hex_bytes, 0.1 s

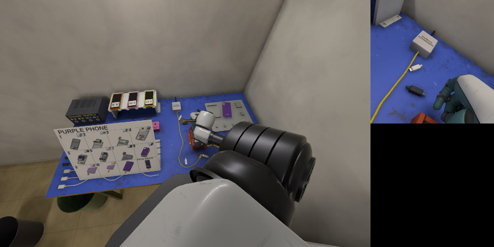R 42 696 462, -10 99 -4, -13 2 99, 15, tips 17 26 107, 17 68 108, 6 43 74, -10 41 66, -21 39 60. Base. Head -47 55. Camera 736, 0 82 57, 100 0 0

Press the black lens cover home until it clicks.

8018027EB800800800C97800800800800800800800800800800800800800800800800800800800800
